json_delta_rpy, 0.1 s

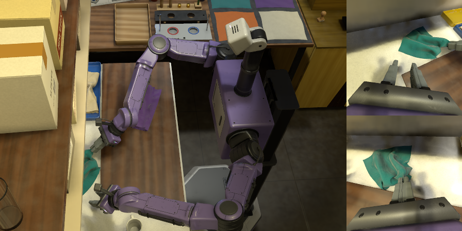R 640 59 44, 68 23 -69, 32 -95 0, 3. L 627 305 89, 59 -39 -71, -55 -84 0, 35. Base. Camera 494 979 1540, -11 -58 -81, -99 10 6

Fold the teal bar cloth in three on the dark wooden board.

{"right": {"position": {"x": -1.6, "y": -5.9, "z": -0.4}, "rotation": {"roll": -0.1, "pitch": 0.2, "yaw": 1.3}, "grip": 0.04}}
